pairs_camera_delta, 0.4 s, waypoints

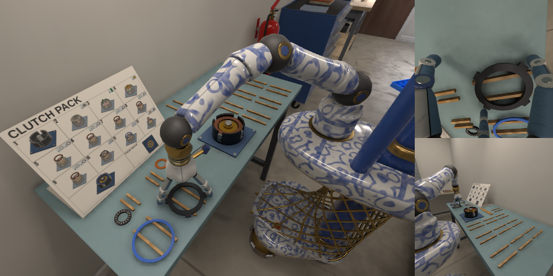R -75 150 685, -1 65 76, 17 75 -64, 142, tips 0 -88 143, 76 43 143, -76 44 144. Base. Camera 604, 0 -72 -69

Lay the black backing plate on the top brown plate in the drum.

position x=+0 y=+0 z=+0 grip=-8 index index_x=-13 index_y=-7 index_z=+4 middle middle_x=+9 middle_y=-5 middle_z=+3
